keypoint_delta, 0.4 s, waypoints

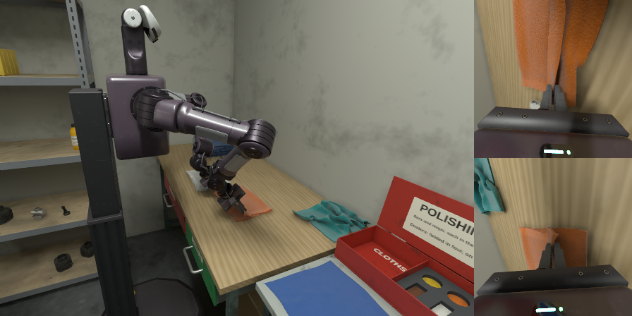R 43 589 946, 54 80 27, -71 60 -35, 4. L -58 588 1130, 54 80 27, -71 60 -36, 4. Base. Camera 1441, 1 34 94, 100 -3 0

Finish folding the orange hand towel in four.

R500498499512489507488510495 L500499500489508496510490506 B500500500
